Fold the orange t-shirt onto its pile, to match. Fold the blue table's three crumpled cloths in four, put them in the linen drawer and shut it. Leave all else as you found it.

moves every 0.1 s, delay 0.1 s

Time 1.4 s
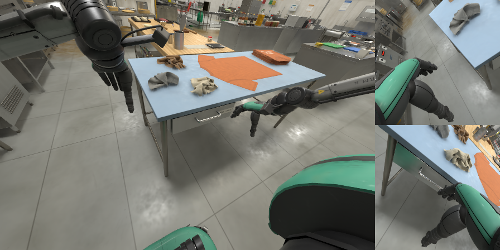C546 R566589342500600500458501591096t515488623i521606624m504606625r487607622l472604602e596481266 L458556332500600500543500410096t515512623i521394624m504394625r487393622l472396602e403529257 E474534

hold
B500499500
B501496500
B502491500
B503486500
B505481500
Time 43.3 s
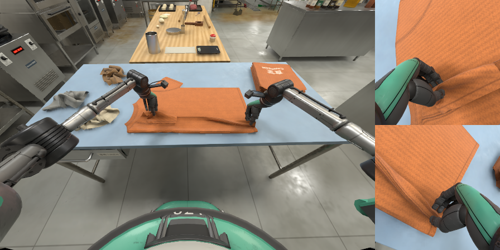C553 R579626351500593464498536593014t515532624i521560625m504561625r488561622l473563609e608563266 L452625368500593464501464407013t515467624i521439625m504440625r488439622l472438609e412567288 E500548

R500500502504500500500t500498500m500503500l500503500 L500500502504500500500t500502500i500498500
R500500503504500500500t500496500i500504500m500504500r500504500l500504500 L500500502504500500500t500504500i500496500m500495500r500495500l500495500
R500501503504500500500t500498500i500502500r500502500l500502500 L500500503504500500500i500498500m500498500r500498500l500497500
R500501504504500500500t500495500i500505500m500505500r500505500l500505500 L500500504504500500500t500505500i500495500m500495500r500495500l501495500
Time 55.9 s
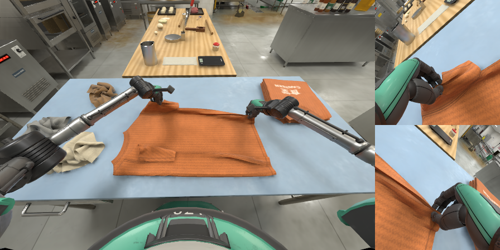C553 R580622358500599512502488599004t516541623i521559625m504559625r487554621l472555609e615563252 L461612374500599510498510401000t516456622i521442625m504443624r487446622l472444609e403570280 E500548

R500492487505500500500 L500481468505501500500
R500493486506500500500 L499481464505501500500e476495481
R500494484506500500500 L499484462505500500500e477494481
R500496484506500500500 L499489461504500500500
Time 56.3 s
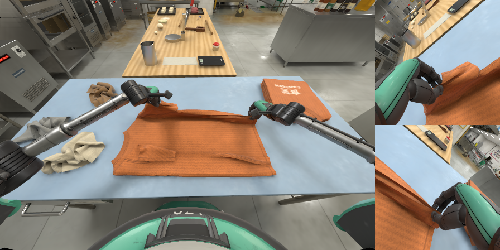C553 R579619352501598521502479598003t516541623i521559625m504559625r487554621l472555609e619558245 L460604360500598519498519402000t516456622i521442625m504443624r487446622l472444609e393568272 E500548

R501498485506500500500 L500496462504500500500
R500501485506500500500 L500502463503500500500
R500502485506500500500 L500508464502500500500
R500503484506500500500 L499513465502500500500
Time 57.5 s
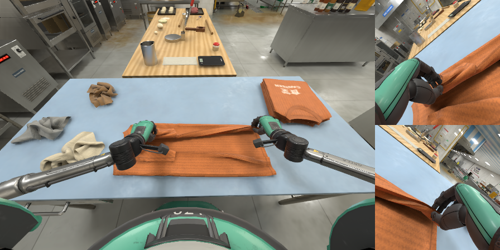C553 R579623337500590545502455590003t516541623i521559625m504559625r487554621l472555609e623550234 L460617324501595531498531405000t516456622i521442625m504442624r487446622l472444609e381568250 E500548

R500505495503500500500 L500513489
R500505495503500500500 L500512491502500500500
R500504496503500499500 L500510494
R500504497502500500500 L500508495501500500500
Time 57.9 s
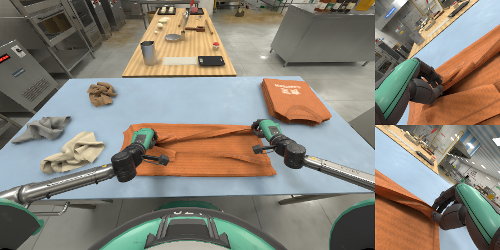C553 R579625335501587549501451587003t516541623i521559625m504558625r487554621l472555609e623551233 L460622320501594534498534406000t516456622i521442625m504442624r487446622l472444609e381569247 E500548

R500502498502500500500 L500505497
L500503498
L500502499
R500500500
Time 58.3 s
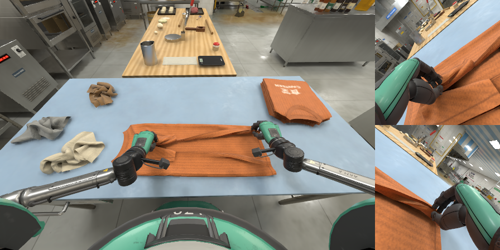C553 R579625335501586550501450586003t516541623i521559625m504558625r487554621l472555609e623552232 L460624320501594534498534406000t516456622i521442625m504442624r487446622l472444609e381570246 E500548

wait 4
L499500500
hold
R500500501
hold
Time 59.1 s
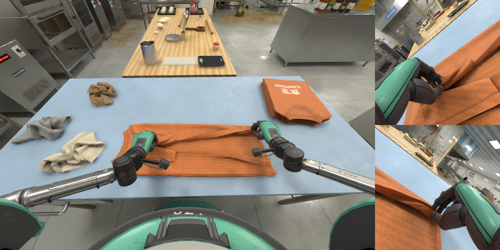C553 R579625335501587550501450587003t516541623i521559625m504558625r487554621l472555609e623552232 L460624320501594534498534406000t516456622i521442625m504442624r487446622l472444609e381570246 E500548

hold
R500501500497501500500 L500500500499500500500
R500502501493500500500t500511496i499491497 L500501500497500500500t500492497i500508497
R499501501491500500500t500509497 L500501500495500500500t500494498i500507498
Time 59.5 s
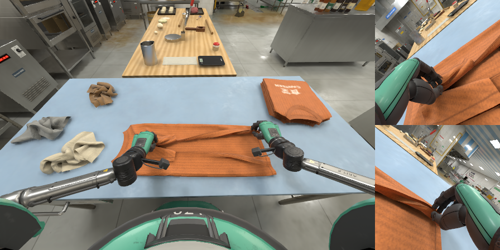C553 R579626335501588547502453588003t516541623i521559625m504558625r488554621l472555609e623552233 L459624319501594533498533406000t516456622i521442625m504442624r487446622l472444609e381570247 E500548

R500501501490500500500i499492498m500496499 L500501500494500500500t500495499m500502500
R500502501490500500500t500506498i500494498m500497499r500501500l500501500 L500501499495500500500t500498499i500505498m500501500r500499500l500499500
R500502502490500500500t499499500i500498499m500501500r500504500l500505500 L500501499495500500500t499505501i500501499m500499500r500496500l500496500
R500502501489500500500t499494501i500501500m500502500r500506500l500507500 L500501499494500500500t499509502i500498500m500498500r500494500l500494500
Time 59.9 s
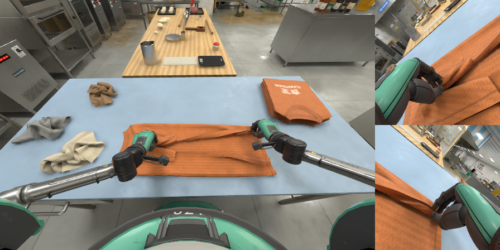C553 R579627335501593536502464593003t516540623i521559625m504558625r488554621l472555609e623551234 L459625319501596526498526404000t516456622i521442625m504443625r487446622l472444609e381569248 E500548

R500501502489500500500t499493501i500502500m500503500r500506500l500506500 L500501499494500501500t499510502i500497501m500497501r500494500l500494500
R500501502489500501500t499493501i500504500m500503500r500505500l500505500 L500502499494500500500t500508502i500496501m500497501r500495500l500495500
R500501501489500501500i500503500 L500502499493500500500t500504500m500497500
R500501501490500500500t500497500i500503500m500503500r500503500l500503500 L499501499493500500500t500503500i500497500m500497500r500497500l500497500
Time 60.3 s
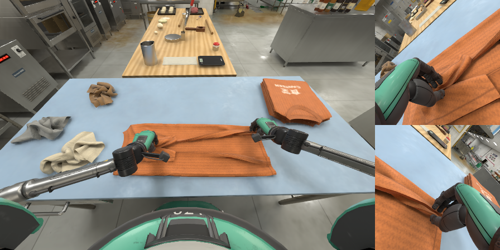C553 R579628335500598519502481598014t515532624i521561625m504561625r487561621l472564609e623551238 L460626318501599517498517401014t515467625i521439626m504439625r487438622l472436609e382569250 E500548

R499500500491500500500t500498500r500503500l500503500 L499501498493500501500t500501500i500499500m500499500r500499500l501499500
R499500500492500500500t500497500i500503500m500503500r500503500l500503500 L499501498492500501500t500503500i500497500m500497500r500497500l501497500
R500500499492500500500r500503500 L500501498492500500500r500498500l500498500
R500500497491500500500t500497500i500503500m500503500r500503500l501503500 L500501497492500500500t500504500i500496500m500496500r500496500l500496500
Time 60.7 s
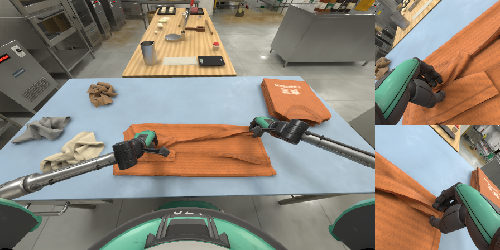C553 R579628335500600508502492600019t515530624i521564625m504564625r487564621l472567609e622552240 L459627317500600507498507400018t515469624i521437626m504437625r487436622l473434609e382569251 E500548

R500500497491500500500 L500501497492500500500t500502500i500498500m500498500r500498500l500498500
R500500497492500500500t500496500i500503500m500504500r500503500l500504500 L500501497492500500500t500504500i500496500m500496500r500496500l500496500
R500500496493500501500 L500500496492500500500
R500500494494500501500 L500500495494501500500l500498500
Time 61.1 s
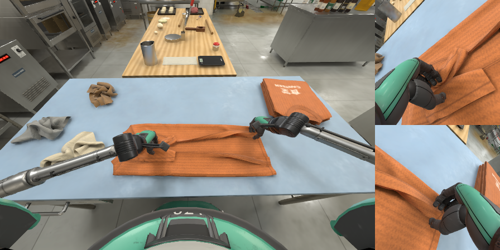C553 R579628333500600494502506600028t515526624i521568625m504568625r487568621l472571609e621554242 L459627315500600494498494400027t515474624i521432626m504432625r487432622l473429609e383569254 E500548

R500500492 L500500494e499496502
R500500490498500500500 L500500492498500500500
R500500487m499500500 L500499491m501500500
R500501485 L500499490
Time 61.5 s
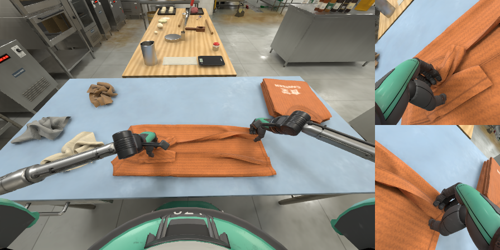C553 R579629329499599489502511599030t515524624i521569625m504569625r487569621l472572609e622551241 L459627312500599489498489401030t515475624i521430626m504430625r487430622l473428609e382568254 E500548

R500501484499500500500 L500500490499500500500
R500500484 L500500490m500501500
R500500484 L499500491
R499500486499500500500m500500501 L500499492499500500500
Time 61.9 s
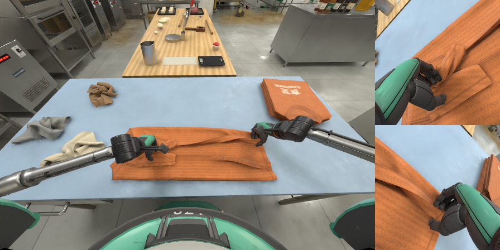C553 R579629323500599488502512599030t515524624i521569625m503569625r487569621l472572609e624546238 L459627308500599488498488401030t515475624i521431626m505430625r487430622l473428609e381567252 E500548

R499501488i500501501r500501500 L500499493t500501500
R500501492499500500500m501501501 L500500496499500500500
R501501495t500499500i500502500m501502500r500502500l500501500 L500499498t500502500i500499500m500498500r500498500l500498500
R500500496 L499497500
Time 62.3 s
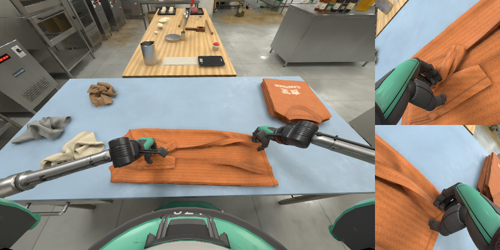C553 R578629319500599487502513599031t515524624i521570626m504570626r487570621l472572609e625543237 L459627306500599487498487401031t515476624i521430626m504431625r487430622l473428609e381567252 E500548

R500498497t501498500m500502500l500502500 L498494501t500502500i500498500m499497500r500498500l500498500
R499496499500500500500i499502500m500503500r500501500l500502500 L497491502r500498500l500498500
R499495500501500500500t500498500i499502500m500503500r500502500l500503500 L497488503t500502500i500498500m500498500l500498500
R499493500t500498500i500502500 L496486504t500502500i500498500r500498500l500498500
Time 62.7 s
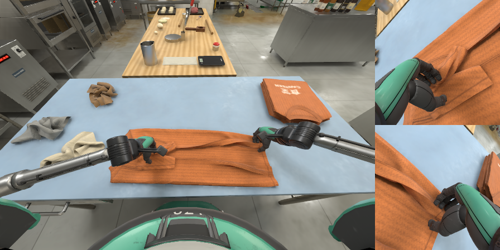C553 R578628318500599487502513599035t515522624i521573626m504573626r487572621l472574609e625541237 L458624306500599487498487401035t515478624i521428626m504428625r487427622l472426609e380565252 E500548

R499491499t500497500r500503500l500502500 L495487504m500499500l500498500
R498489499501500500500 L494488504t501502500i500498500m500498500r500498500l500498500
R498488499t500498500i500501500m500501500r500502500l500502500 L494488505t501502500l500498500
R498487500501500500500t500498500 L492489505501500500500t500503500i500498500m500498500r500498500l500498500
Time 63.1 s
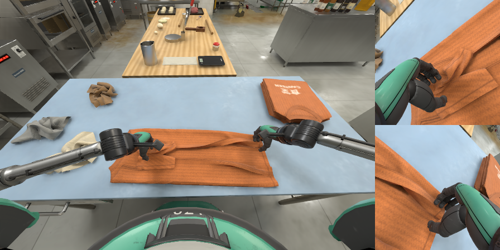C553 R578624317500599489502511599040t515520624i521574626m504574626r487575621l472576609e625538236 L456619308500599487498487401039t515480624i521426626m504426625r487425622l472423609e378562252 E500548

R498487500t500498500i500502500m500502500r500502500l501502500 L490490505
R498487500501500500500t500498500 L489491505501500500500t500502500i500498500m500498500r500498500l500498500
R498486499i500502500m500502500r500502500l500502500 L488491507t500502500
R497486499t500498500i500502500 L487491507502500500500i500498500m500498500r500498500l500498500
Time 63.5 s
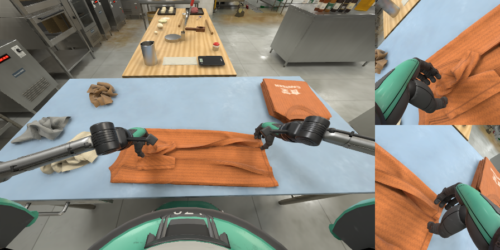C553 R577618317500600490502510599044t515518624i521576626m504576626r487577621l473579609e626535235 L452615311500599488498488401044t515483624i521424626m504424626r487423622l472421609e376557250 E500548

R498487500t500498500m500502500r500502500l500502500 L486492507t500502500m500498500r500498500l500498500
R498487500501500500500i500502500 L485492507i500498500
R498486500t500498500i500502500m500502500r500502500l500502500 L485492507501500500500t500502500m500498500r500498500l500498500
R498486500 L485492507m500499500l500499500
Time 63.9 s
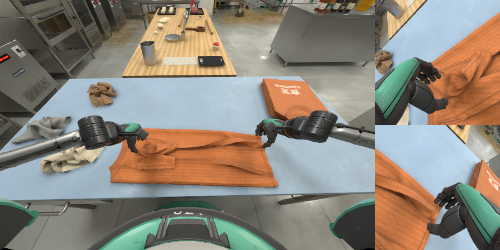C553 R576613317500600491502509600048t515516624i521578626m504578626r487579621l473581609e626531235 L446611314500599490498490401048t515485624i521422626m504421626r487421622l472419609e373551247 E500548

R498488500 L486493506501500500500
R499493500 L491496504
hold
hold
